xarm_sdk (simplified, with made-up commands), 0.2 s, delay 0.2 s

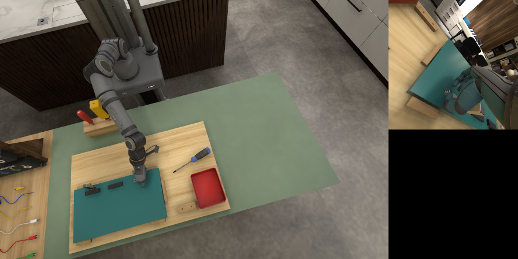R 680 -1 904, -3 -15 -99, 97 -23 0, 9, tips 15 24 90, 15 55 92, 5 36 62. Base. Camera 920 246 1774, -43 4 -90, 25 96 -8
arm.set_servo_cartesian([679.8, -1.4, 903.7, 179.9, 8.9, 76.8])
arm.set_gripper_position(100)
arm.move_thumb(14.8, 23.5, 90.1)
arm.move_index(14.5, 54.8, 91.5)
arm.move_middle(5.1, 36.3, 61.9)
base.move(0.0, 0.0, 0.0)

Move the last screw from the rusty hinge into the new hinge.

arm.set_servo_cartesian([663.9, -3.6, 976.5, 180.4, 7.5, 82.7])
arm.move_thumb(14.9, 23.1, 90.1)
arm.move_index(14.4, 54.5, 91.5)
arm.move_middle(4.8, 36.6, 61.7)
base.move(0.0, 0.2, 0.0)
